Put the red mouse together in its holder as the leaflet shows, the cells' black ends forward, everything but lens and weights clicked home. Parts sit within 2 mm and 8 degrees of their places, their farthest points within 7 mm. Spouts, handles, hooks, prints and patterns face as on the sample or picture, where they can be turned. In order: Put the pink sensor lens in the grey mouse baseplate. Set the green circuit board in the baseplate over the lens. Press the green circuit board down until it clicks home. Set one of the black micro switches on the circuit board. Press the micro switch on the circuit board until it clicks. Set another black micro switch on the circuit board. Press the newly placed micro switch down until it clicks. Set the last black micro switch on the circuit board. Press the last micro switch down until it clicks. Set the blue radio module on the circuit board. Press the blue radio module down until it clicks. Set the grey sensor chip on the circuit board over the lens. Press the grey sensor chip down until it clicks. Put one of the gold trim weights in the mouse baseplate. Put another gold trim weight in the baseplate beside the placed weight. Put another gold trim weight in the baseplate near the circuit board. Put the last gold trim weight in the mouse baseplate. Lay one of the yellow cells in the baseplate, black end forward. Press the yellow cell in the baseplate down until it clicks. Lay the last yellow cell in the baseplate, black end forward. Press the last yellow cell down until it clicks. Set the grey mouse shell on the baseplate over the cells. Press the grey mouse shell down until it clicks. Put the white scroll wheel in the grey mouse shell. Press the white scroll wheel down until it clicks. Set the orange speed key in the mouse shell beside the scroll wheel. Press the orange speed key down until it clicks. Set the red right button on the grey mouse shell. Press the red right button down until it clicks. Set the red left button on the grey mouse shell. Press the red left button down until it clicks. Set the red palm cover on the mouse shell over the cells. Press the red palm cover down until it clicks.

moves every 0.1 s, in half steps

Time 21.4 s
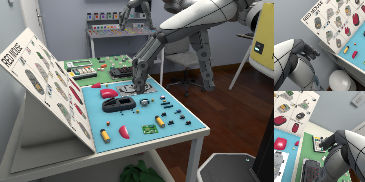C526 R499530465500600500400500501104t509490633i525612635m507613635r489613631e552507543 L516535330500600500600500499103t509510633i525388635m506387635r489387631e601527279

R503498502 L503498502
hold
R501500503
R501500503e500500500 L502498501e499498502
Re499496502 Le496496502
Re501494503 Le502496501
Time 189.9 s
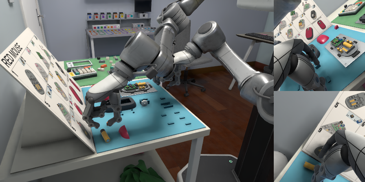C526 R476580360497599489407493464010t517532622i518569624m507547580r489543572e536521456 L526576419484599503597515516020t516475622i517424624m507453580r490456571e583552340

Re508506493
Re523518488
Re533526482
Re533526482
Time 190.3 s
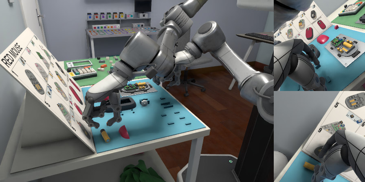C526 R476580360497599489407493464010t517532622i518569624m507547580r489543572e540524454 L525576419484599503597515516020t516475622i517424624m507453580r490456571e583551340

hold
hold
hold
hold
Re489490503
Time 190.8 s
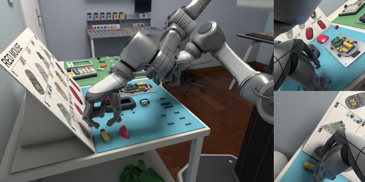C526 R476580360497599489407493464010t517532622i518569624m507547580r489543572e542526453 L525576419484599503597515516020t516475622i517424624m507453580r490456571e583552340

Re468474512
R502496501e451456518
Re444448516
Re446442510
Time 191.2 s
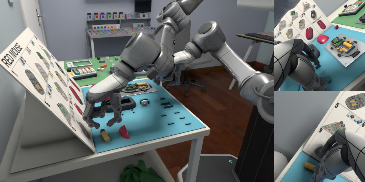C526 R476580359496599489407492464010t517532622i518569624m507547580r489543572e534519457 L525576419484599503597515516020t516475622i517424624m507453580r490456571e583552340

Re451438504
R501500503e462446499
R502506504e480468495
R502512504500502500500e492486493
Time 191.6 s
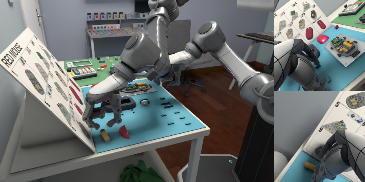C526 R476581360496599489407493464010t517532622i518569624m507547580r489543572e526509457 L526576419484599503597515516020t516475622i517424624m507453580r490456571e583552340

R501520505e497490489
R502524504500502500500e503494488
R502522504
R505516503
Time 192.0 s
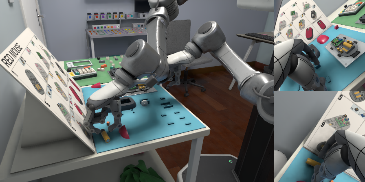C526 R476586360496599490406493466010t517532622i518569624m507547580r489543572e526508455 L525576419484599503597515516020t516475622i517424624m507453580r490456571e583552340

R503510502
hold
R501500503
hold
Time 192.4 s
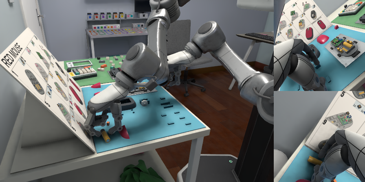C526 R476588360496599490406493466010t517532622i518569624m507547580r489543572e527509455 L526576419484599503597515516020t516475622i517424624m507453580r490456571e583552340

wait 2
Rt500503500i500497500
Rt501504500i501495500
Rt501505500
Rt501505500i501495500
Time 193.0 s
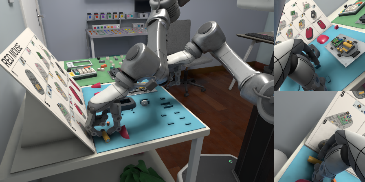C526 R476588360496599490406493466004t517536622i519565624m507547580r489543572e527509455 L526576419484599503597515516020t516475622i517424624m507453580r490456571e583552340

Rt501504500i500495500
Rt501504500i500495500
Rt500500501i500499500
Rt500503499i500497498m500500499r500500499
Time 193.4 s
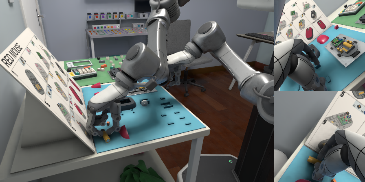C526 R476588360496599490406493466000t518538623i519562624m507547580r489543572e527509455 L526576419484599503597515516020t516475622i517424624m507453580r490456571e583552340

Rt501505498i501495497m500500496r500500497
hold
Rt501506498m500500496r500500497
Rm500500497r500500497
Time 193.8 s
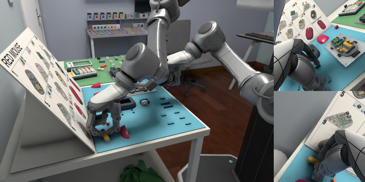C526 R476588360496599490406493466000t518538622i519562624m507547575r489543568e527509455 L525576419484599503597515516020t516475622i517424624m507453580r490456571e583552340

Rm500500497r500500497
Rm500500497r500500497
hold
R503494502m500500497r500501497
R502490504
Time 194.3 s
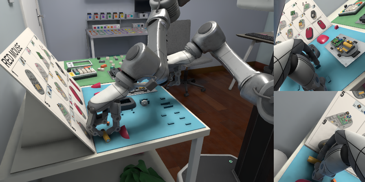C526 R476588360496599490406493466000t518538623i519562624m507547572r489544564e527509455 L525576419484599503597515516020t516475622i517424624m507453580r490456571e583552340

R505484515500494500500
R511476529500486500500m500501499r500501499
R518468552500472500500
R527462578500460500500e451458613
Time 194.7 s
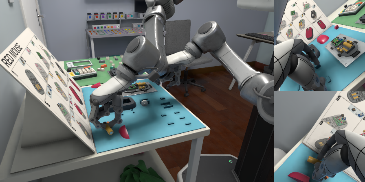C526 R478583366497599490410492456000t518538623i519562624m507548570r489545562e522506465 L526576419484599503597515516020t516475622i517424624m507453580r490456571e583552340

R533464595498450499500e451444629
R537470604499444497500
R539478608501442498500
R538484610501442498500
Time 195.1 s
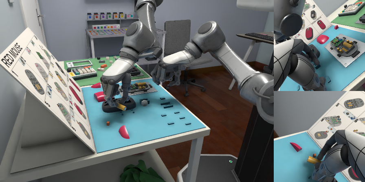C526 R485577387500599489433492426001t518538623i519562624m507548570r489545562e514495492 L525576419484599503597515516020t516475622i517424624m507453580r490456571e583552340

R538492610500440496500
R538496610500438496500
R538500610499440497500
R537502607501442498500
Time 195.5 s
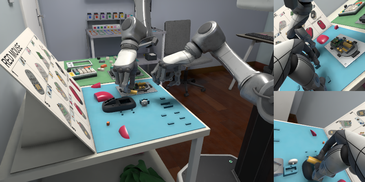C526 R493576409505599490470492405001t518538623i519562624m507548570r489545562e513481510 L525576419484599503597515516020t516475622i517424624m507453580r490456571e583552340

R536506602501446498500
R534510593502448497500
R532512585502452497500e495460501
R525512577501458498500e498474503
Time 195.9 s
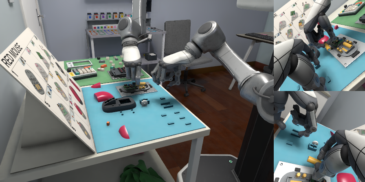C526 R500578429508599493507492401001t518538623i519562624m507548570r489545562e512469515 L526576419484599503597515516020t516475622i517424624m507453580r490456571e583552340

R521512563501468498500
R517508542502476497500
R511504525502486497500
hold
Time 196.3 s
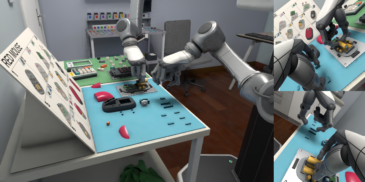C526 R503580439510599495524492403001t518538623i519562624m507548570r489545562e512466516 L526576419484599503597515516020t516475622i517424624m507453580r490456571e583552340

hold
hold
hold
hold
R502500497
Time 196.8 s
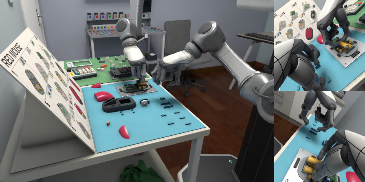C526 R503580439511599495525492403001t518538623i519562624m507548570r489545562e512466516 L526576419484599503597515516020t516475622i517424624m507453580r490456571e583552340

hold
hold
hold
R501502498501500498500
R499508497502502497500
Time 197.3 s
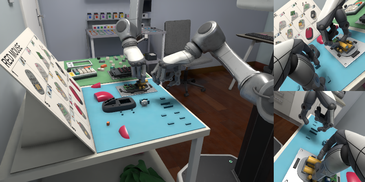C526 R504581439511599495525493403001t518538623i519562624m507548570r489545562e512467515 L526576419484599503597515516020t516475622i517424624m507453580r490456571e583552340

R497512498503502495500
R497514498503502495500
R499510497502502497500
R503506499
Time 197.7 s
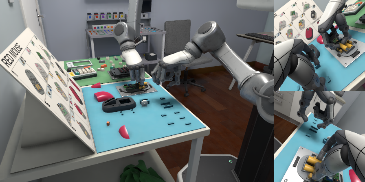C526 R503583438515599497523493403001t518538623i519562624m507548570r489545562e511468512 L525576419484599503597515516020t516475622i517424624m507453580r490456571e583552340

hold
hold
Rt500503499i500497499
Rt500499500i500499500
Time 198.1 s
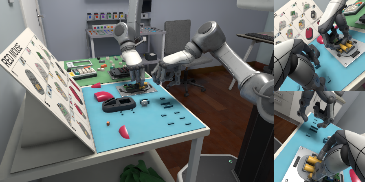C526 R503584438515599497523493403000t518539622i519563624m507548570r489545562e511469512 L526576419484599503597515516020t516475622i517424624m507453580r490456571e583552340

Ri500501500
hold
Rt500498500i500502500
Ri500502500
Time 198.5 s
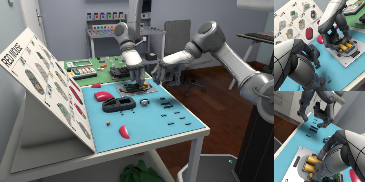C526 R503584438515599497523494403001t518538622i519563624m507548570r489545562e511469512 L526576419484599503597515516020t516475622i517424624m507453580r490456571e583552340

Rt499494500i500504500
Rt499493501
Rt499493501
hold
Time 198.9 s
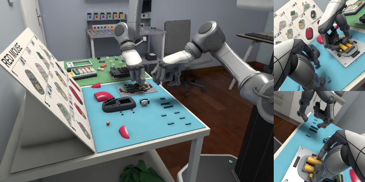C526 R503584438515599497523493403007t517535622i519567624m507548570r489545562e511469512 L526576419484599503597515516020t516475622i517424624m507453580r490456571e583552340

R500496500t499496501
R502492501
R502486501
R503482499t500502500i499500500m500499505r500499504
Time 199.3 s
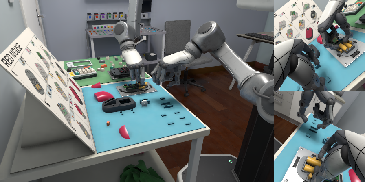C526 R503582439515599497523494403011t516530623i519568624m507548570r489545562e511467512 L525576419484599503597515516020t516475622i517424624m507453580r490456571e583552340

R503486499t500503500m500500506r500499506
R503492499m500500507r500499506
Rm500500506r500499505
Rm500499504
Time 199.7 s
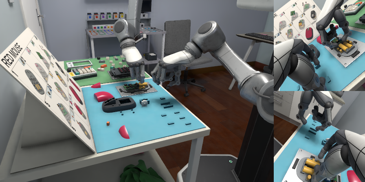C526 R503581439515599497523493403009t517533623i518568624m507547577r489544569e511466512 L526576419484599503597515516020t516475622i517424624m507453580r490456571e583552340

Rm500500502r500500502
R498496499500510500500t500498499i500503499m500500501r500500501
R495490497500528500500t499494499i499506499
R493484496497548501500t499491500i499509500
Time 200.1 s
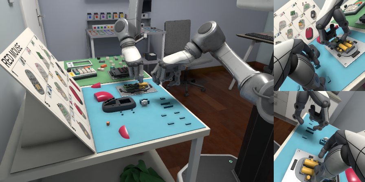C526 R502580438515599496514494401012t516531622i518570623m507547580r489543571e512466515 L525576419484599503597515516020t516475622i517424624m507453580r490456571e583552340

R490480497496566502500t498489500i498511500
R489482496496576502500t498489502i499511502
R487488495496580502500t498489505i499511505
R485494494498580503500t498490508i500510508
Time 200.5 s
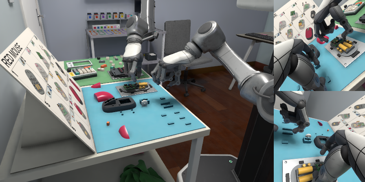C526 R499577436510599487463492407032t514518624i516584626m507547580r489543571e523480535 L526576419484599503597515516020t516475622i517424624m507453580r490456571e583552340

R484498495498580503500t497489509i500509509e578624545
R485498494497580505500t498492506i500506506e569620517
R484498491499580506500t499497503i500503503e558614492
R487498490499574506500t500499501i500501501e541596473
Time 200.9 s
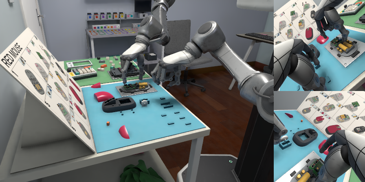C526 R495576435500599484419490442047t512507633i516594635m507547580r489543571e537503540 L526576419484599503597515516020t516475622i517424624m507453580r490456571e583552340

R491500492499562506500t500501500e525574464
R494500494500542504500t500499500
R498500496501520503500
hold
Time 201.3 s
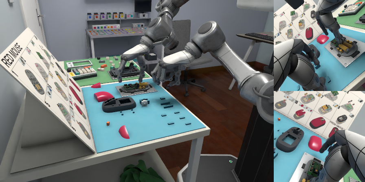C526 R493576435493599484405488470047t512508634i516595635m507547580r489543571e541514535 L526576419484599503597515516020t516475622i517424624m507453580r490456571e583552340

R503498499
hold
hold
R502502497
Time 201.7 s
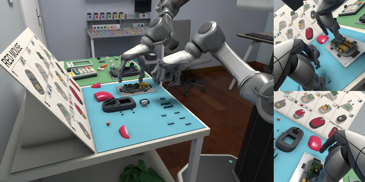C526 R493577435492599485405488471048t511507634i516595635m507547580r489543571e541514535 L526576419484599503597515516020t516475622i517424624m507453580r490456571e583552340

R502508497
R503514499
R502518501
R502522501
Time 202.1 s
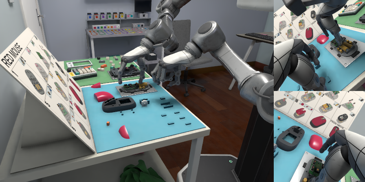C526 R493579434492599485405488471047t512507634i516595635m507547580r489543571e542515534 L526576419484599503597515516020t516475622i517424624m507453580r490456571e583552340

R503528499
R503530499
R503532499501500503500
hold
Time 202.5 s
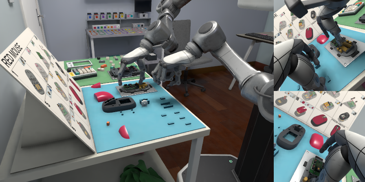C526 R493580434494599486405490470048t512507633i516595635m507547580r489543571e541515533 L526576419484599503597516516020t516475622i517424624m507453580r490456571e583551340

Rt500500501
hold
R503530502t500500502
R503524502 L500494488499504502500
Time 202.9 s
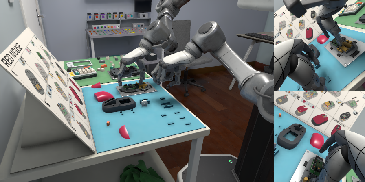C526 R493580434495599487405491470048t512507633i516595635m507547580r489543571e540515533 L526576419484599503597516516020t516475622i517424624m507453580r490456571e583552340

R503514502 L499486469495512501500
R503496499e510506506 L498486455493520500500
R501468498496500507500 L497490452495522501500
R500444493497490505500 L501496462496518502500
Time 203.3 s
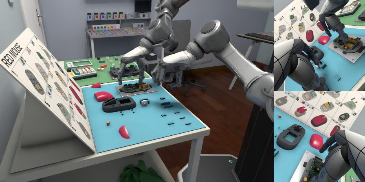C526 R493577434494599486405490470047t511507635i516595635m507547580r489543571e540514534 L525574411483599501599517503020t516475622i517424624m507453580r490456571e582547329

R497436485500478504500t500500499
R492446474502466501500 L505498496
R486460464504452500500e445424491
R483472458505442499500e438412480
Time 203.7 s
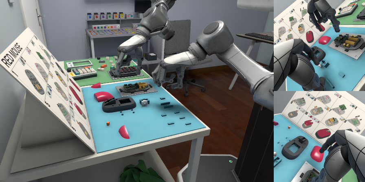C526 R491567429496599486415489448047t511507634i516595635m507547580r489543571e532502535 L525573409482598500598518500020t516475622i517424624m507453580r490456571e582545325

R481480452505436499500e436408467
R482486451505434499500e435404453
R484492452506436501500e432396433 L503500499
R485494450505436503500e433386413
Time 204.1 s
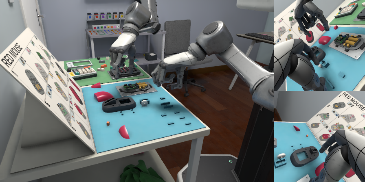C526 R487564419501600491448493415047t511507634i516595635m507547580r489543571e519482525 L525574409482598500598518500020t516475622i517424624m507453580r490456571e582545325

R482498451505436503500e435374384
R482508451506436501500
R481518452505436503500
R479526456504440505500
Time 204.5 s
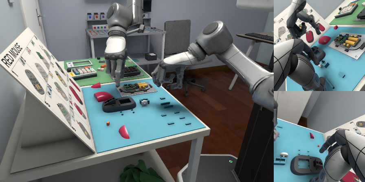C526 R484567409503600495493495400047t511507634i516595635m507547580r489543571e507458495 L525574409482598500598518500020t516475622i517424624m507453580r490456571e582546325

R481534461503444506500
R488532468504454505500e507524384
R496524479503468502500e508538438
R501514491502482501500 Le489496498
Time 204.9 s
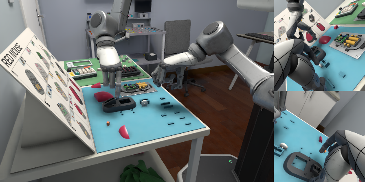C526 R480573402500600498526498404047t511507634i516595635m507547580r489543571e508458471 L525574408482598501598518500020t516475622i517424624m507453580r490456571e582545325

hold
R503502502
hold
hold
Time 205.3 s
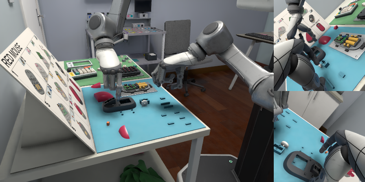C526 R480574401500600498529498404047t511507634i516595635m507547580r489543571e508460469 L525574409482598501598518500020t516475622i517424624m507453580r490456571e581545325

hold
L502498501498500499500
R502498504
hold
R502498504
